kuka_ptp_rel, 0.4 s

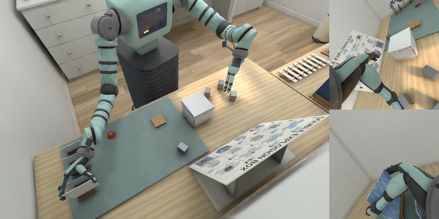R joints 23 23 43 76 -14 -27 116, 534 -680 116, 96 -21 -19, -21 -98 2, 81, tips 12 -19 99, 18 92 103, 4 93 103. L joints 59 30 -25 87 93 -100 15, 564 78 159, -1 1 -100, -49 87 1, 81, tips 13 31 89, 18 -110 89, 3 -111 91. Torso joints 240. Base. Camera 850 -494 740, -49 34 -80, 63 77 -7

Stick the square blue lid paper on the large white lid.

R: PTP_REL {A1 1.17, A2 -7.79, A3 -0.22, A4 10.29, A5 -2.14, A6 -6.78, A7 -1.00}
R: SET_thumb({thumb_x 1.0, thumb_y 0.5, thumb_z 0.6})
R: SET_index({index_x -0.1, index_y 1.2, index_z -0.1})
L: GRIP(80.5)
